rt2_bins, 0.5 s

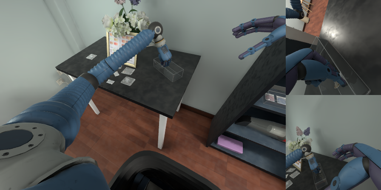R 644 -31 310, -12 82 -55, 95 25 17, 116, tips 15 -27 139, 23 111 142, 6 111 142, -11 111 137. L 782 297 28, 31 9 -95, 44 87 23, 0, tips 17 -24 145, 15 -42 143, 6 -36 70, -9 -33 62. Camera 132 43 530, 53 37 -76, 50 -86 -8

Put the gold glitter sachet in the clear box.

0 128 128 128 128 128 128 0 128 128 128 128 128 128 128 128 128 128 128 128 128 128 136 128 128 128 203 128 143 128 126 101 130 128 129 133 128 129 134
